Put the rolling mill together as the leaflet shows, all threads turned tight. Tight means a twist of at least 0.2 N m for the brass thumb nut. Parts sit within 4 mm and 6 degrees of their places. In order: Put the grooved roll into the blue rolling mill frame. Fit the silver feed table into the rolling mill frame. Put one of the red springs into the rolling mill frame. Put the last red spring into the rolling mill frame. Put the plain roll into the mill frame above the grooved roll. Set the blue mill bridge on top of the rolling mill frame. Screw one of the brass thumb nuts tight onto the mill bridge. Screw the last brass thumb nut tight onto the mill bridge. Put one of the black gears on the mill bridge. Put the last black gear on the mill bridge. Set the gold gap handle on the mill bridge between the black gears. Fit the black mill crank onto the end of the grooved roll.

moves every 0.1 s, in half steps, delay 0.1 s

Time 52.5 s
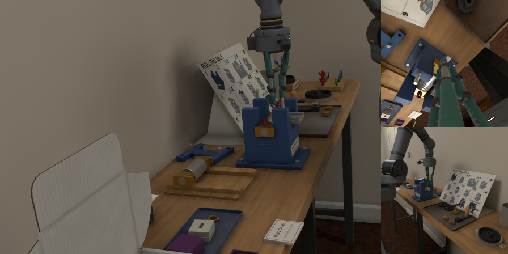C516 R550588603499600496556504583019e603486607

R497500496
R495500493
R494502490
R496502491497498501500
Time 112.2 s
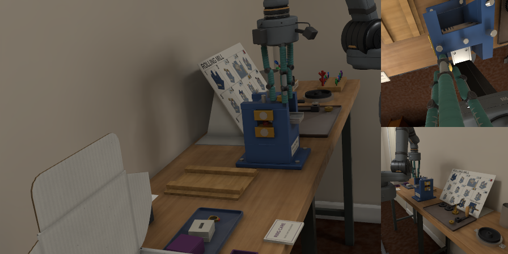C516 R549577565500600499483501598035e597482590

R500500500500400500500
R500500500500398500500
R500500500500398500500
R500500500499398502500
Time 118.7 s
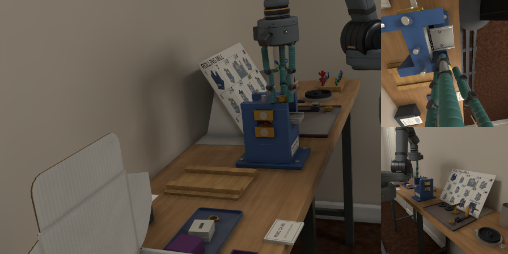C516 R549578566500600500598500519037e598482590

R500472500
R502452505500496500500
R509438518500492500500
R519454537500484500500
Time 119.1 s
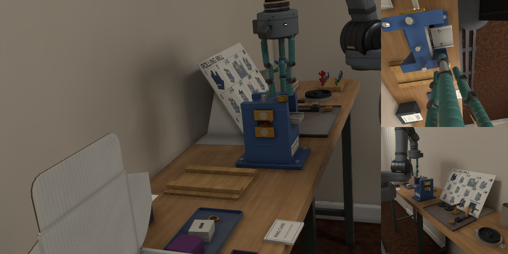C516 R549572566500600500598500520037e600481591

R532490564500472500500
R540520582501464498500
R543526586501462498500
R542526583501464498500
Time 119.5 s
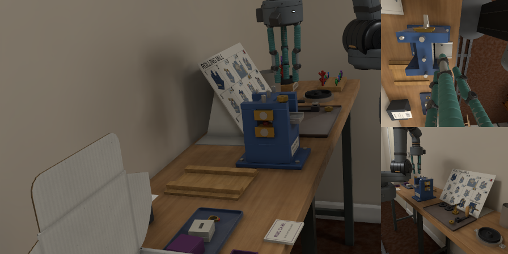C516 R555568578500600499592501539037e609480598

R542526583500462500500
R541526585500462500500
R541524585502462501500
R542524583503462499500
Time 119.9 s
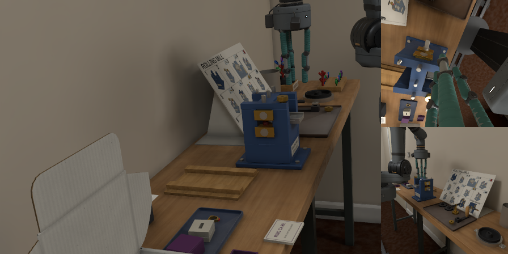C516 R564574597500600499578501563037e619480604

R542524583503464499500
R542526583501464498500
R542526583500462500500
R541526585502462501500
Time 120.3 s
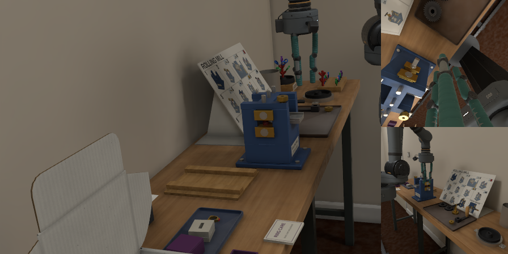C516 R574579615500600499557501582037e626480608

R542526583503462499500
R542526583503462499500
R541524585502462501500
R543524586502462501500
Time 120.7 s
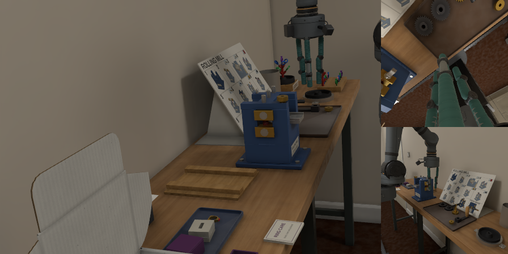C516 R583585633500600499532501595037e628480613

R542526583503462499500
R540526582503462499500
R540524582503462499500
R541524585502462501500
